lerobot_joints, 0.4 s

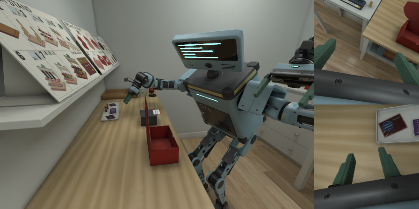R joints 92 71 -40 118 -116 80 46, 566 -383 143, 65 2 -76, -7 -99 -9, 44. L joints 53 88 60 140 -66 111 49, 285 375 338, 74 0 -67, -5 -100 -5, 110. Torso joints 301. Base. Camera 812 566 478, -44 -83 -35, -88 47 -1
{"right_j1.pos": 91.7, "right_j2.pos": 70.8, "right_j3.pos": -40.0, "right_j4.pos": 118.3, "right_j5.pos": -115.7, "right_j6.pos": 80.0, "right_j7.pos": 46.3, "right_grip.pos": 40, "left_j1.pos": 52.8, "left_j2.pos": 88.2, "left_j3.pos": 60.0, "left_j4.pos": 139.9, "left_j5.pos": -66.1, "left_j6.pos": 110.6, "left_j7.pos": 49.4, "left_grip.pos": 100, "t1.pos": 301.0, "forward.pos": 0.0, "left.pos": 0.0, "turn_left.pos": 0.0}

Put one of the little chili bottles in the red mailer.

{"right_j1.pos": 90.4, "right_j2.pos": 70.7, "right_j3.pos": -40.1, "right_j4.pos": 103.5, "right_j5.pos": -119.9, "right_j6.pos": 76.3, "right_j7.pos": 39.1, "right_grip.pos": 40, "left_j1.pos": 52.8, "left_j2.pos": 88.2, "left_j3.pos": 60.0, "left_j4.pos": 139.9, "left_j5.pos": -66.1, "left_j6.pos": 110.6, "left_j7.pos": 49.4, "left_grip.pos": 100, "t1.pos": 301.0, "forward.pos": -0.2, "left.pos": -0.1, "turn_left.pos": 0.0}
